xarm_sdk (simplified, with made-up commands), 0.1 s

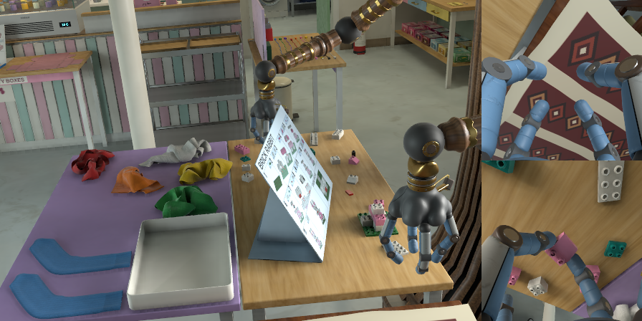R 685 -322 64, 1 -1 -100, 98 -18 1, 26, tips 0 -24 179, 130 0 169, 0 22 178, -130 0 169. L 449 692 160, 0 0 -100, -99 15 0, 60, tips 0 40 179, 40 0 179, 0 -40 179, -40 0 179. Base. Camera 858 1739 909, -2 -91 -41, -99 6 -8
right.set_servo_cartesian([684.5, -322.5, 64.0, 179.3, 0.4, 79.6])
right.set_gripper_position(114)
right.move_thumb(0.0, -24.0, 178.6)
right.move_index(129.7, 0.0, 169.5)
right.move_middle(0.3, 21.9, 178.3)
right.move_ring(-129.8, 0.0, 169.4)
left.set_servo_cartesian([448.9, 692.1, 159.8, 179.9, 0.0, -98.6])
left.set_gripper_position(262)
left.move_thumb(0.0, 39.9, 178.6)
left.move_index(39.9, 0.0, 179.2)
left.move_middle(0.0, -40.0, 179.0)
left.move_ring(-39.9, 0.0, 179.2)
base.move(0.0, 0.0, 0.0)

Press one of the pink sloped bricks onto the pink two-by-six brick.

right.set_servo_cartesian([643.5, -295.5, 85.6, 179.8, 0.2, 83.6])
right.set_gripper_position(51)
right.move_thumb(0.0, -12.6, 172.7)
right.move_index(121.7, 0.0, 174.5)
right.move_middle(0.3, 5.3, 169.0)
right.move_ring(-121.8, 0.0, 174.4)
left.set_servo_cartesian([448.4, 692.2, 159.8, 179.9, 0.0, -98.6])
left.move_index(40.2, 0.0, 179.3)
left.move_middle(0.0, -40.2, 179.3)
left.move_ring(-40.2, 0.0, 179.3)
base.move(-0.1, 0.0, 0.0)
